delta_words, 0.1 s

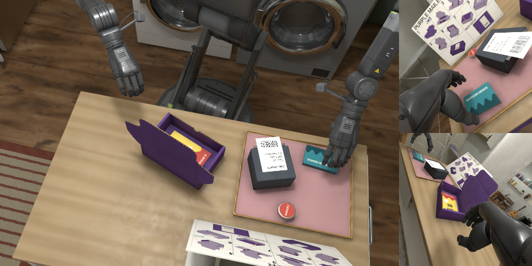R -148 1027 725, 12 97 -23, 47 -26 -84, 30, tips 15 24 124, 21 69 125, 4 69 125, -12 70 122, -28 72 109. L 453 1078 551, 3 100 -2, 30 1 95, 88, tips 15 5 124, 21 -98 126, 4 -98 125, -13 -99 121, -28 -99 105. Base. Camera 1988, 4 87 48, 100 -5 0

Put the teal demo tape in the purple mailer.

R right 0t500500500i500499500m500499500l500500500 L right 2 down 35 near 1 tipaway 0 open 1t500500500i500501500m500499501r500500500l500499499 B500500500
